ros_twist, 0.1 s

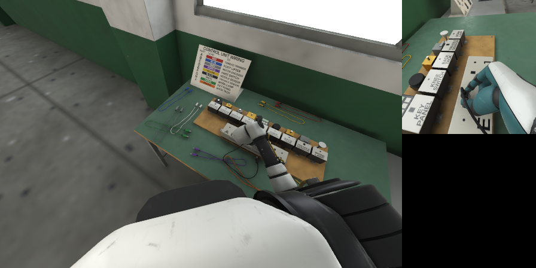R 354 -444 94, 46 -49 -74, -78 -62 -7, 2, tips 14 34 125, 16 58 126, 7 45 63, -10 43 56, -22 42 51. Base. Head -12 57. Camera 59 -19 762, 52 -11 -84, -21 -98 0

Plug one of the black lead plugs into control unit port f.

twist: {linear: {x: 0.000, y: 0.000, z: 0.000}, angular: {x: 0.00, y: 0.00, z: 0.00}}
gripper: {position: 0.000}
thumb: {thumb_x: 0.000, thumb_y: 0.000, thumb_z: 0.000}
index: {index_x: 0.000, index_y: 0.000, index_z: 0.000}
middle: {middle_x: 0.000, middle_y: 0.000, middle_z: 0.000}
ring: {ring_x: 0.000, ring_y: 0.000, ring_z: 0.000}
little: {little_x: 0.000, little_y: 0.000, little_z: 0.000}
cmd_vel: {linear: {x: 0.000, y: 0.000}, angular: {z: 0.00}}
head: {pan: 0.00, tilt: 0.00}
